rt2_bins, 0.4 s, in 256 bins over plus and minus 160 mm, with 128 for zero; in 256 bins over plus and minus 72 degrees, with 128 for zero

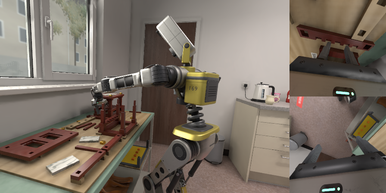R 300 -340 245, 0 0 -100, 20 98 0, 110. L 624 266 59, 17 -24 -96, 81 59 0, 44. Base. Camera -425 725 357, 74 -66 -13, -65 -75 5

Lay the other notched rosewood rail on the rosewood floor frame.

0 128 128 128 128 128 128 0 128 128 127 128 128 128 223 128 128 128
